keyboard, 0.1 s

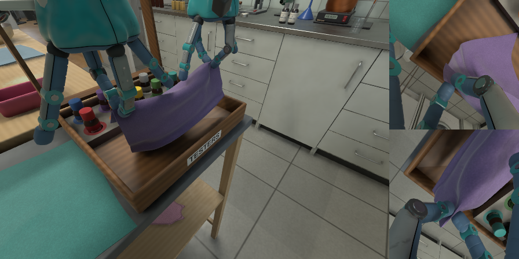R 32 126 345, 2 100 3, -73 -1 68, 1, tips 0 -9 121, 75 0 122, 0 6 120, -83 0 119. L -97 124 188, 0 100 0, -74 0 68, 0, tips 0 4 123, 83 0 119, 0 -9 123, -83 0 119. Base. Head -29 41. Camera 1124, 0 66 75, 100 0 0

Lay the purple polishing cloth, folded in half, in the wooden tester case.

R> d1 s1 x1 L> d1 s1
